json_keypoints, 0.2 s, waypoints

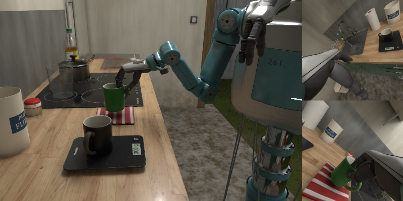R 403 -490 116, 24 -30 -92, 55 -74 38, 1, tips 15 39 124, 22 53 125, 5 56 125. L 409 -33 308, 0 0 -100, -100 0 0, 96, tips 15 12 123, 21 -106 124, 4 -106 125. Camera 1006 144 409, -72 -59 -36, -64 77 1
{"right": {"points": [374.2, -454.6, 227.3, 397.3, -482.7, 112.5, 409.0, -498.2, 120.5], "thumb": [14.9, 38.8, 124.2], "index": [21.6, 53.3, 125.3], "middle": [4.6, 56.1, 125.0]}, "left": {"points": [408.6, -33.5, 428.4, 350.6, -33.4, 308.4, 466.6, -33.4, 308.4], "thumb": [15.2, 12.0, 123.1], "index": [21.2, -105.7, 124.2], "middle": [4.1, -106.2, 125.3]}}

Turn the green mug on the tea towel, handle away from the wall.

{"right": {"points": [409.2, -438.8, 228.9, 417.6, -475.7, 114.6, 420.9, -493.8, 122.4], "thumb": [18.9, 56.8, 117.2], "index": [20.3, 42.0, 120.5], "middle": [4.7, 50.1, 122.0]}, "left": {"points": [407.6, -33.2, 428.0, 349.6, -33.2, 308.0, 465.6, -33.2, 308.0]}}
